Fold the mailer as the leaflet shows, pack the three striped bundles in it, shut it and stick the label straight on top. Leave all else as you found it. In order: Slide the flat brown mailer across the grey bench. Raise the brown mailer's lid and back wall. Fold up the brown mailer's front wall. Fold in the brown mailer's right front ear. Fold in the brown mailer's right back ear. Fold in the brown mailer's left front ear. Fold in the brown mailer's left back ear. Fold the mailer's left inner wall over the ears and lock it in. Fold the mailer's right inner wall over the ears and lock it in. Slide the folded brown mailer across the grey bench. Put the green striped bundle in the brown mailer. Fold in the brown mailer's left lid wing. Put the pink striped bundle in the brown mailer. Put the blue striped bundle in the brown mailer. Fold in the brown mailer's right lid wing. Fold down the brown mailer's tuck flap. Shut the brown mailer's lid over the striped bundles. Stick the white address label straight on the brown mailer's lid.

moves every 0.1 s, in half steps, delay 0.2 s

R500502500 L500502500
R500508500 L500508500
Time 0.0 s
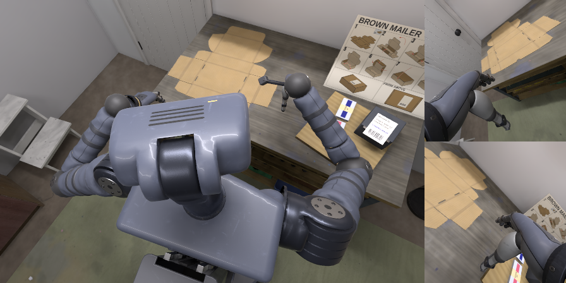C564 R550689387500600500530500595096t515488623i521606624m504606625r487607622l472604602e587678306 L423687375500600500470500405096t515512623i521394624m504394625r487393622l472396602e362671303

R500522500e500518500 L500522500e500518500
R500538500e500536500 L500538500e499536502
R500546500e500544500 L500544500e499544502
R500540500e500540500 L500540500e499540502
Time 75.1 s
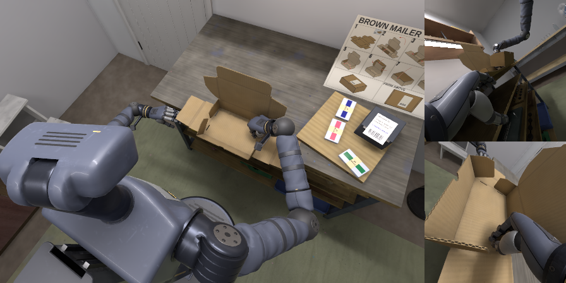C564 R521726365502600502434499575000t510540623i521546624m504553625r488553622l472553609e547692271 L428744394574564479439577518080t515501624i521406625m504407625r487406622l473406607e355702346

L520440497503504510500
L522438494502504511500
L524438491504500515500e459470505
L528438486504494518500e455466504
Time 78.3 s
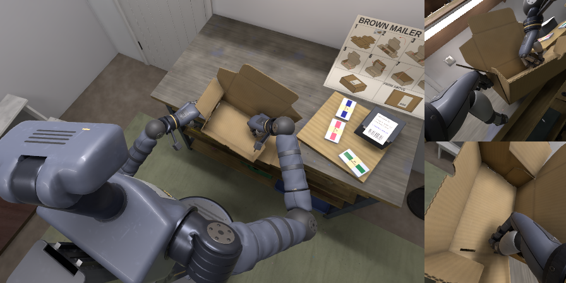C564 R521724366502600504434498575000t509537624i520539621m504550622r488551621l472552609e548692270 L468705378543583535430555454080t515501624i511407625m500406625r487406622l473405607e376719314

R504544495 L492532511502508501500
R501538498 L485532514499518504500
R500536500 L481538513495524506500i520500499m501500500
R501534498 L480540510496526505500
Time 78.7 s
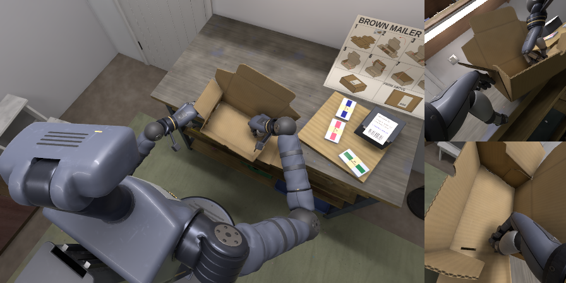C564 R521724365500600503434498575000t510539624i520541622m504552623r488551621l472552609e548692271 L465708380545581537433558455082t515501624i521404626m501406625r487405622l473405607e370718311

L473540510498532503500i510500499m502500500
R501530498 L462536512499538502500i507498499
L465528514500534500500i503496499
L474518516500524500500i499496499m501500500
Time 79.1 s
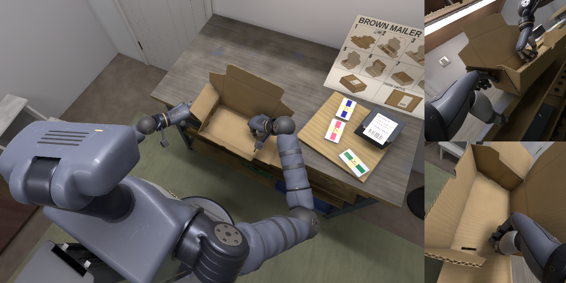C564 R521725365501600502434499575000t509540624i520543623m504553624r488552622l472552609e547692272 L458714383551582527426558467080t515501624i533408626m502405625r487405622l473405607e352709322

L482514511497518500500i496496499m501500500e456422567
Ri500497499m501495499r500498499 L484512508498518499500i495497499e467428558
L480512510500516500500i495498500e477438545
R503522500 L478512513497516500500i496499500
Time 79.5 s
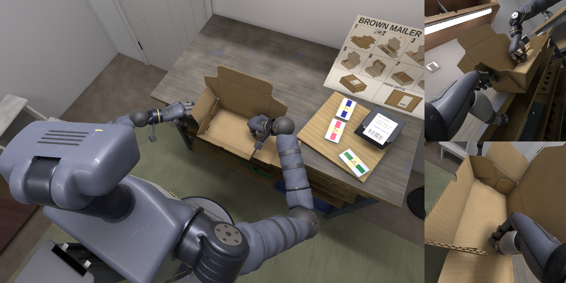C564 R521726365501600501434500575000t509540623i520543623m504553625r488552622l472552609e547692272 L453717384556581517421558480081t515501624i531405625m504405625r487405622l473405607e335689340

L483510510497520498500i496500500
L485506507498524496500i497500500
R501518498 L478506506500528497500i499501500
R501512498 L473506510498534496500i497501501e516518499
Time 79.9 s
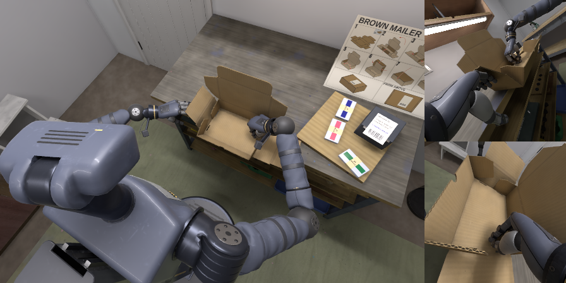C564 R521726365501600501434500575000t510540624i521543623m504553625r488552622l472552609e547692272 L448719386559580508420559490081t515501624i525404625m504405625r487405622l473405607e332683344

R503506500 L472506512498536496500i497502501e521514513
R503500500 L472504512499536494500e525512521
R501498498 L481504506498526496500i499501500e519506519
R500500500 L492504501498512499500
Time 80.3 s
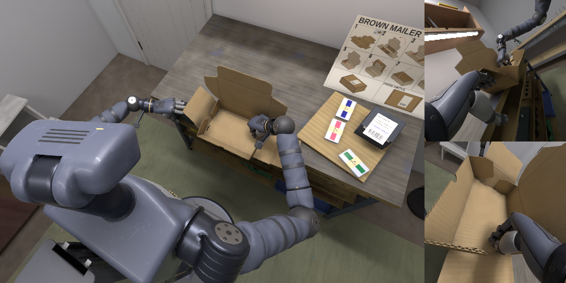C564 R521726365501600500434500575000t510540624i521544623m504553625r487552622l472552609e547692272 L442719387562579493422562510081t515501624i522405626m504405625r487405622l473405607e336688343

hold
hold
Rt505515495i499496498m500494497
hold
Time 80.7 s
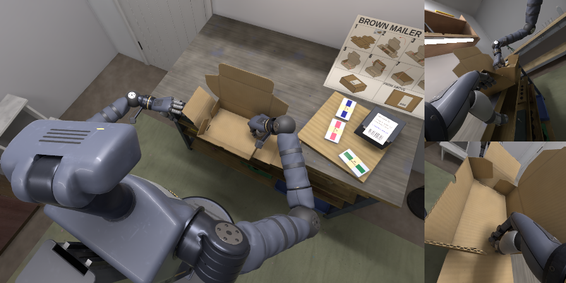C564 R521725365500600500434500575000t510540624i521544623m504553626r487553622l472552609e548692272 L440719388562577487424563516081t515501624i521406626m504405625r487405622l473405607e338689346

hold
L498502496
R498504499 L496500495
hold
hold
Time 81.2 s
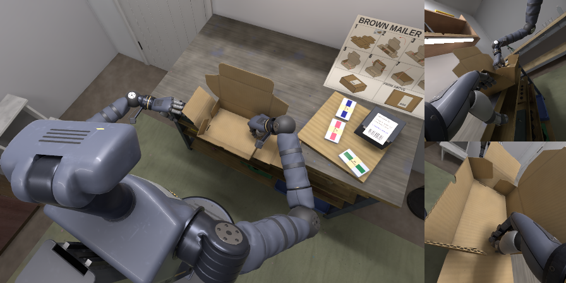C564 R521725365500600500434500575000t510540624i520543623m504553625r487553622l472552609e548692272 L440719388562578487424563516081t515501624i521406626m504405625r487405622l473405607e338689346

hold
R501502498 L516486485501490506500
L531472471502478511500
L537470463503472510500
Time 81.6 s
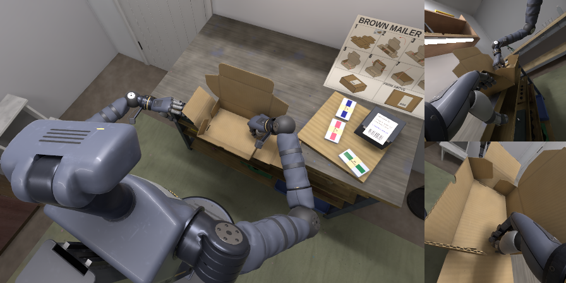C564 R521725365500600500434500575000t509541624i520543623m504553625r487553622l472552609e548692272 L440718387561578487423563515081t515501624i521406626m504405625r487405622l473405607e337688345

L538478461501472506500
R500502500 L535484466502472501500
L530492470502474501500
L526492472501478498500
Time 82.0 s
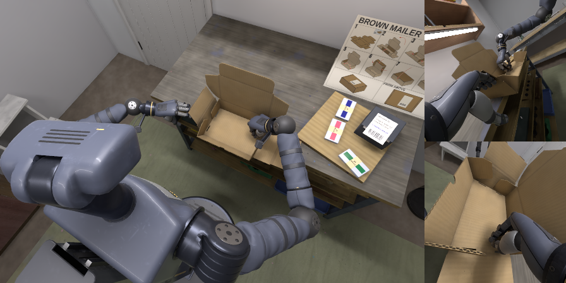C564 R521725365500600500434500575000t509541624i520543623m504553625r487553622l472552609e548692272 L448713379557582500418557500080t515501624i521406626m504405625r487405622l473405607e331681346

L521492475504482495500
L518496476505486494500i500498499
L514502481505486494500
L511506485505486496500
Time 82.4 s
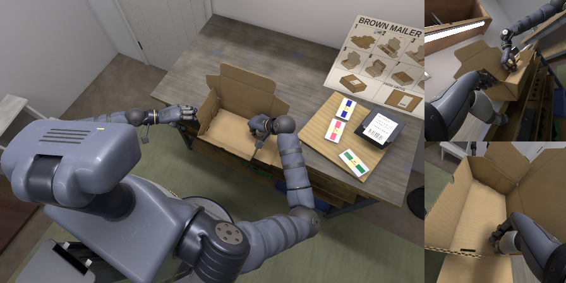C564 R521725365500600500434500575000t510541624i520543623m504553625r487553622l472552609e548692272 L453710374558581511420559488080t515501624i520407626m504405625r487405622l473405607e329675348

R500510500t504510497i500498499 L510506490504486498500i501496500
R500518500 L509504491504488498500
R501526498t504511497r500499500 L509506491503492500500i502495500
R501528498t504513496i499497499 L509506491503494500500i502495500
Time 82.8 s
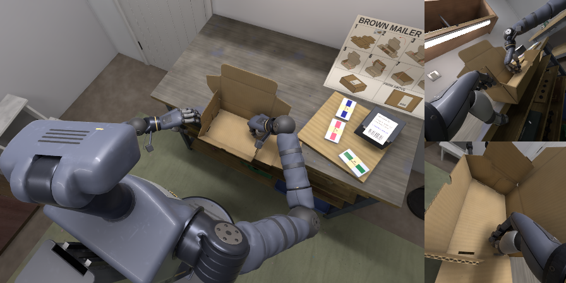C564 R521725365500600500434500575000t510541624i521544623m504553625r488551621l472552609e548692272 L455710371560578519424563482079t515501624i520408625m504405625r487405622l473405607e332690334

R501532498t504515495i499496499m501494498 L508506496501496498500i503494499
Rt507516494m501495498r500498499 L506506499500498500500
hold
Rt507515495 L504508505
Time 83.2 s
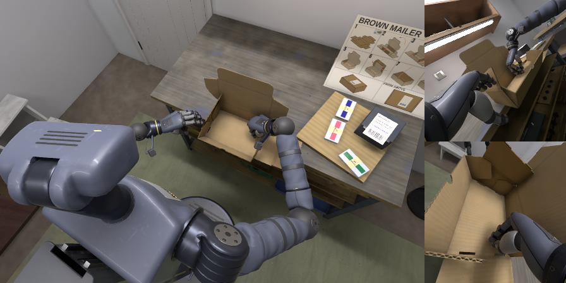C564 R521726365501600501434499575000t509541624i520544623m504553625r487551622l472552609e547692271 L456710369560576523426564480081t515501624i521406625m504405625r487405622l473405607e335696327

Li502497500
L506508502500498503500t500502500i502495500m500498500r500498500l499497499
R503532500 L518508486502488501500
R503536500 L528508471502474501500
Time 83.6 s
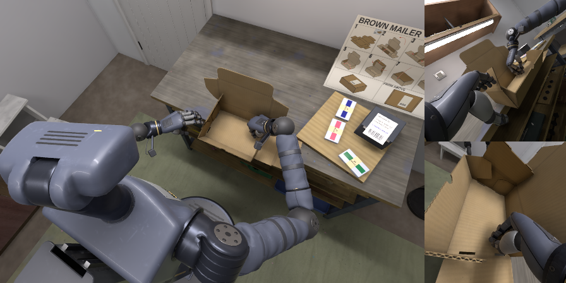C564 R521726365501600501434500575000t509541623i520544623m504553625r487551621l472552609e547692271 L456710369560576524426564480081t515501624i522404625m504405625r487405622l473405607e336697326

L542508466502468501500
L551510471500468503500i501499500
L555510486498474506500i501500500e617538405
L552506501495484511500i501500500e594528462
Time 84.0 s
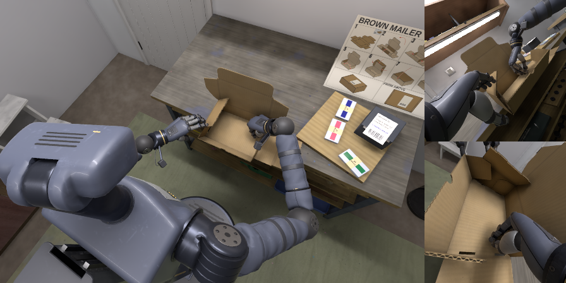C564 R521726365501600502434500575000t510541623i520544623m504553625r487551621l472552609e547692272 L462710363555575536432566467086t515503624i521401625m504404625r487404622l472403606e351710303

L541504518489492515500e569526524
L535502530485498517500i501498499e550524567
L530502537486500519500e541518590
L527504537486502519500e536512596
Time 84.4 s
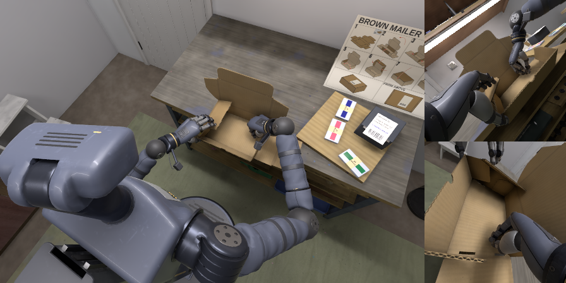C564 R521726365501600502434500575000t510541623i520544623m504553625r487551621l472552609e547692272 L469709363547579539433561457085t515503624i521404626m504404625r487404622l472403606e371717293

L527508534488504516500t500498501e523504594
L525512531491506513500t500497501e511496587
L516514522e503496554
Lt501495501
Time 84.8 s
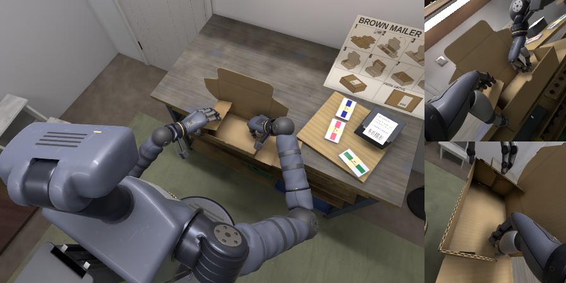C564 R521726365501600502434500575000t510541623i520544623m504553625r487551621l472552609e547692272 L475708370537587531426548453088t514506624i522403625m504404625r487404622l472403606e377719312

Li499500500
hold
Lt502496500
L509514509494502508500i499501501
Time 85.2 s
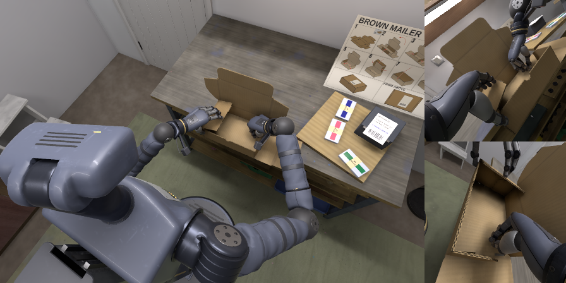C564 R521726365501600502434500575000t510541623i520544623m504553625r487551621l472552609e547692272 L475708371536588530425547453086t514504624i522402625m504404625r487404622l472403606e378719318

L514520508487504521500t502496500e528496543
L517522507484506528500t502496501e537492562
L514522508486508532500t502496501
L508522503489512529500
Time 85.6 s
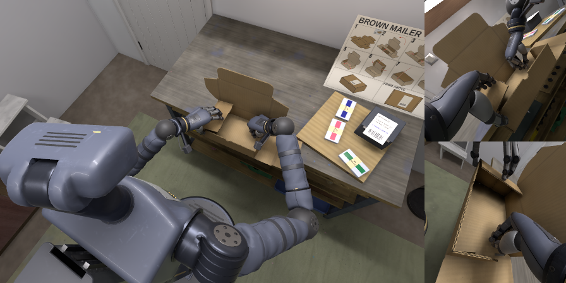C564 R521726365501600502434500575000t510541623i520544623m504553625r487551621l472552609e547692272 L476710371529593524420537453084t514503624i521404626m504404625r487404622l472403606e380718322

L499522494488514523500t502496501
L494520491491512516500
L497514498496506509500t500499500
L500510503t499502500
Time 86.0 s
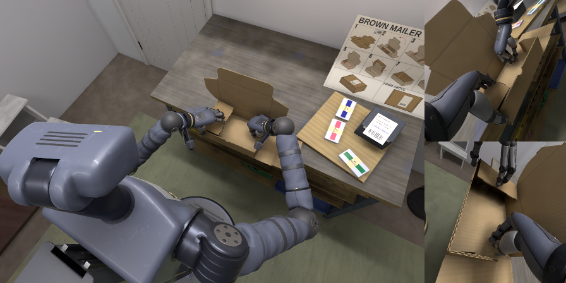C564 R521726365501600502434500575000t510541623i520544623m504553625r487551621l472552609e547692272 L476712370515598516412520457083t516501625i520404626m504402625r487404622l472403606e386716333

Lt499503499m501503500
Lm501504500
L499508502499506502500t499496500i501503500m501506501r500504500l500504502
L493510500498516503500t499494500m500506500
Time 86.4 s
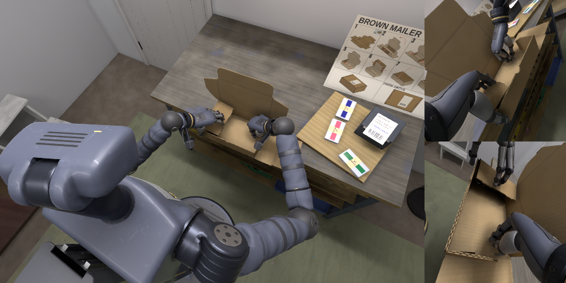C564 R521726365501600502434500575000t510541623i520544623m504553625r487551621l472552609e547692272 L475713369512598515411517459084t516501625i520404626m504401625r487404622l472403606e386716334

L486512499496524505500i500503499r500504500l500504502
L483512503495528504500t500495500i500503499m500505500r500504500l500504502
L486514509495526504500t500495500i500504500m500506501r500504500l500505501
L490518517494522508500t500495500i500506500r500504500l500505501
